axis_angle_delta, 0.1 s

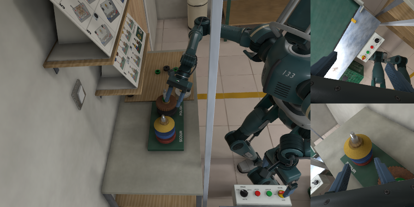R 546 -150 987, 58 40 -71, 57 -82 0, 54. L 349 360 1012, 0 0 -100, 0 -100 0, 110. Base. Camera 781 654 1906, -13 -66 -74, -94 31 -12

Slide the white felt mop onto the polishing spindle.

right position: -3.6 -3.9 -0.5; rotation: 0.07 0.28 -0.96 1.9
left position: 0.0 0.0 0.0
base: 0.0 0.0 0.0
